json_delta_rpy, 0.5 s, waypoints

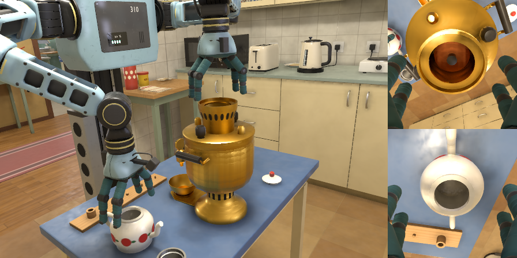R 409 -282 105, -1 0 -100, 25 -97 0, 112, tips 18 -64 131, 19 64 131, -19 64 131, -19 -64 131. L 502 -52 329, 0 0 -100, 49 87 0, 101, tips 19 58 131, 19 -59 131, -19 -59 131, -19 58 131. Base. Camera 910 -620 476, -62 72 -33, 77 64 -6

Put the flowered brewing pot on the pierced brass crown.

{"right": {"position": {"x": -0.2, "y": 0.4, "z": -5.0}, "thumb": {"thumb_x": 0.0, "thumb_y": -0.3, "thumb_z": -0.6}, "index": {"index_x": 0.0, "index_y": 0.3, "index_z": -0.1}, "middle": {"middle_x": 0.0, "middle_y": 0.4, "middle_z": -0.1}, "ring": {"ring_x": 0.0, "ring_y": -0.2, "ring_z": -0.1}}, "left": {"position": {"x": -1.2, "y": 6.0, "z": 10.5}, "rotation": {"roll": 0.1, "pitch": 0.1, "yaw": -2.0}, "grip": 0.86, "thumb": {"thumb_x": 0.0, "thumb_y": -6.0, "thumb_z": 0.0}, "index": {"index_x": 0.0, "index_y": 5.6, "index_z": 0.0}, "middle": {"middle_x": 0.0, "middle_y": 5.6, "middle_z": 0.0}, "ring": {"ring_x": 0.0, "ring_y": -5.9, "ring_z": 0.0}}, "base": {"forward": 0.0, "left": 0.1, "turn_left": 0.0}}
